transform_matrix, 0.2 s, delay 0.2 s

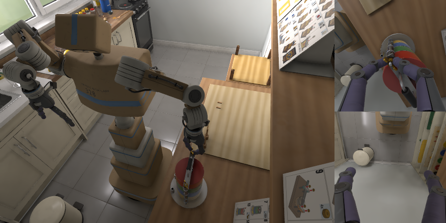R 344 -29 393, 0 0 -100, 0 100 0, 126, tips 0 -74 146, 0 74 147. L 237 521 239, -1 0 -100, 43 90 0, 7, tips 0 12 145, 0 -11 146. Base. Camera 653 599 957, -62 -27 -74, -32 94 -7
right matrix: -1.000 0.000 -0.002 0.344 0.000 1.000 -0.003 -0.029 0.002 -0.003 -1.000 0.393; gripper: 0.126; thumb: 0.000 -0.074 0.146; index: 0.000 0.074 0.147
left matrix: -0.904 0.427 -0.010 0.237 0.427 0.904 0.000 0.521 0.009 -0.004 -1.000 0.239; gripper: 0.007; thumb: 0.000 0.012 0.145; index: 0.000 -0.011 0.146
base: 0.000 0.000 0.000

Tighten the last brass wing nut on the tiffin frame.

left matrix: -0.902 0.433 -0.010 0.237 0.433 0.902 0.000 0.521 0.009 -0.004 -1.000 0.240; gripper: 0.016; thumb: 0.000 0.017 0.146; index: 0.000 -0.016 0.146
